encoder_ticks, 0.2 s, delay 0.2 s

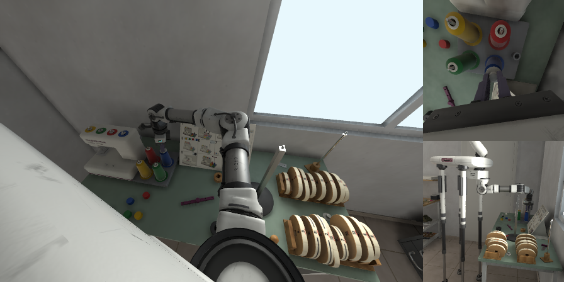R joints -17 94 -102 79 -78 73 -38, 560 515 905, -10 10 -99, 75 66 0, 16. Torso joints 687. Base. Head 29 46. Camera 240 37 1480, 61 33 -72, 48 -88 0
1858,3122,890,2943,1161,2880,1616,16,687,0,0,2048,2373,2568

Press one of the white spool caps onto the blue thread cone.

1859,3128,892,2947,1164,2887,1619,0,687,0,0,2048,2373,2568
